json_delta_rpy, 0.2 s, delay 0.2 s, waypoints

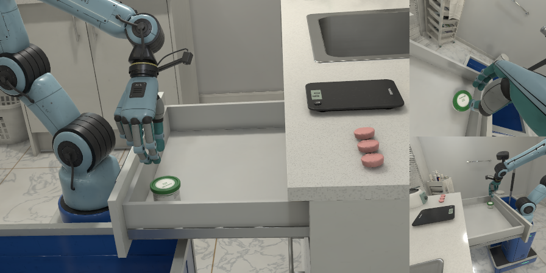R 65 -230 137, 1 -7 -100, -99 15 -2, 34, tips 18 30 148, 28 81 149, 8 82 150, -12 48 78, -26 46 70. Camera -1082 -517 724, 89 14 -43, 11 -99 -9

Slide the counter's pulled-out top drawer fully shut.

{"arm": {"position": {"x": -17.0, "y": 66.8, "z": 18.2}, "rotation": {"roll": -7.9, "pitch": -4.1, "yaw": -16.2}, "thumb": {"thumb_x": 0.2, "thumb_y": 0.5, "thumb_z": 0.3}, "index": {"index_x": 0.1, "index_y": -0.3, "index_z": -0.3}, "middle": {"middle_x": -0.9, "middle_y": -0.6, "middle_z": -0.7}, "ring": {"ring_x": 0.1, "ring_y": 0.3, "ring_z": 0.3}, "little": {"little_x": 0.7, "little_y": 0.7, "little_z": -0.8}}}
